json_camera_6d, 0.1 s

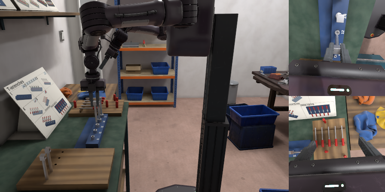R -255 -191 1397, -56 78 27, -2 -34 94, 110. L -239 38 1101, 1 94 34, 100 -1 1, 16. Base. Camera 568, -1 -94 -34
{"right": {"position": [-0.255, -0.191, 1.397], "rotation": [-0.827, -0.523, -0.206, -0.017, -0.342, 0.939], "gripper": 0.110}, "left": {"position": [-0.239, 0.038, 1.101], "rotation": [-0.013, -0.337, 0.941, 1.000, -0.012, 0.010], "gripper": 0.016}, "base": [0.000, 0.000, 0.000]}

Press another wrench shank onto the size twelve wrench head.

{"right": {"position": [-0.255, -0.191, 1.397], "rotation": [-0.827, -0.523, -0.207, -0.017, -0.344, 0.939], "gripper": 0.110}, "left": {"position": [-0.237, 0.039, 1.108], "rotation": [-0.014, -0.341, 0.940, 1.000, -0.013, 0.010], "gripper": 0.000}, "base": [0.000, 0.000, 0.000]}
